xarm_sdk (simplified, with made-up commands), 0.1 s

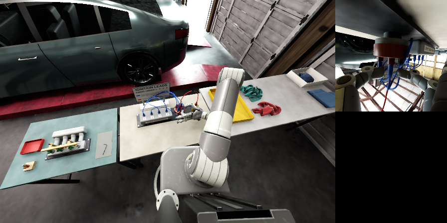R 552 1 834, 54 80 -25, -83 55 -3, 27, tips 0 -26 158, 30 125 157, 0 24 160, -30 125 157. Base. Camera 10 155 1652, 54 -2 -84, -3 -100 0
arm.set_servo_cartesian([552.2, 0.7, 833.7, -174.3, 75.2, -118.0])
arm.set_gripper_position(149)
arm.move_thumb(0.0, -26.1, 157.6)
arm.move_index(30.3, 125.1, 156.7)
arm.move_middle(0.0, 23.9, 160.0)
arm.move_ring(-30.3, 125.2, 156.6)
base.move(0.0, 0.0, 0.0)

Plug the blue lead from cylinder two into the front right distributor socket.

arm.set_servo_cartesian([535.2, -23.4, 838.0, -174.4, 75.2, -118.1])
arm.set_gripper_position(148)
arm.move_thumb(0.0, -26.0, 157.8)
arm.move_index(30.3, 125.5, 156.3)
arm.move_middle(0.0, 23.7, 160.0)
arm.move_ring(-30.3, 125.5, 156.3)
